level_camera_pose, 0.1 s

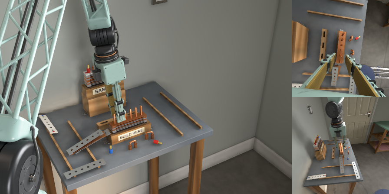R -120 869 1258, 11 99 -3, 47 -8 -88, 44. Base. Camera 1795, -1 53 85, 100 1 0
R470717564511599497547492412044 B500500500

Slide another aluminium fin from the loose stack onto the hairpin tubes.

R462718561521598497546488412044
